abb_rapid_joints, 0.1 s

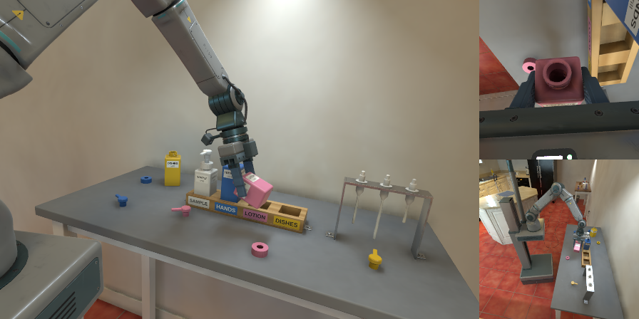R joints 12 41 -21 101 -11 38 92, 489 -319 118, -14 -32 -94, 93 -38 -1, 53. Torso joints 569. Base. Camera -173 -338 367, 96 7 -26, 9 -99 8
MoveAbsJ [12.4,40.9,-21.5,101.1,-10.7,38.4,91.5], vmax, fine, tool0;
g_MoveTo 53.3;
Set_torso [569.2];
Set_base [0.0,0.0,0.0];

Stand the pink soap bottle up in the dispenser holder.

MoveAbsJ [25.2,39.5,-11.9,97.3,3.0,44.0,85.1], vmax, fine, tool0;
g_MoveTo 44.3;
